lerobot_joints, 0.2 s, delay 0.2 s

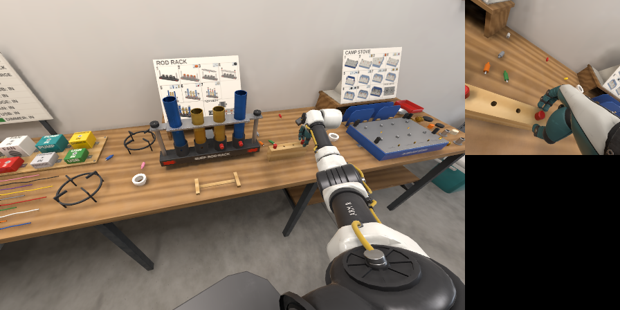R joints 43 46 47 33 -60 0, 515 -683 91, 0 0 -100, 87 -50 0, 35, tips 15 22 124, 24 71 125, 6 71 125, -10 40 66, -21 39 60. Torso joints 344. Base. Head -28 42. Camera 84 -45 649, 63 -35 -70, -47 -88 1
{"j1.pos": 42.8, "j2.pos": 46.2, "j3.pos": 46.9, "j4.pos": 33.0, "j5.pos": -59.6, "j6.pos": 0.1, "grip.pos": 36, "thumb_x.pos": 14.9, "thumb_y.pos": 21.9, "thumb_z.pos": 124.3, "index_x.pos": 23.9, "index_y.pos": 71.4, "index_z.pos": 125.1, "middle_x.pos": 5.8, "middle_y.pos": 71.5, "middle_z.pos": 125.3, "ring_x.pos": -10.1, "ring_y.pos": 40.4, "ring_z.pos": 65.7, "little_x.pos": -21.4, "little_y.pos": 39.2, "little_z.pos": 59.7, "t1.pos": 343.9, "forward.pos": 0.0, "left.pos": 0.0, "turn_left.pos": 0.0, "pan.pos": -27.9, "tilt.pos": 42.0}

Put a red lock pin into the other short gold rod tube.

{"j1.pos": 42.9, "j2.pos": 46.2, "j3.pos": 46.8, "j4.pos": 33.0, "j5.pos": -59.6, "j6.pos": 0.0, "grip.pos": 25, "thumb_x.pos": 14.9, "thumb_y.pos": 28.1, "thumb_z.pos": 124.3, "index_x.pos": 23.9, "index_y.pos": 67.4, "index_z.pos": 125.1, "middle_x.pos": 6.5, "middle_y.pos": 65.2, "middle_z.pos": 125.3, "ring_x.pos": -10.2, "ring_y.pos": 40.4, "ring_z.pos": 65.8, "little_x.pos": -21.3, "little_y.pos": 39.6, "little_z.pos": 59.3, "t1.pos": 343.9, "forward.pos": -0.1, "left.pos": 0.0, "turn_left.pos": 0.0, "pan.pos": -27.9, "tilt.pos": 42.0}
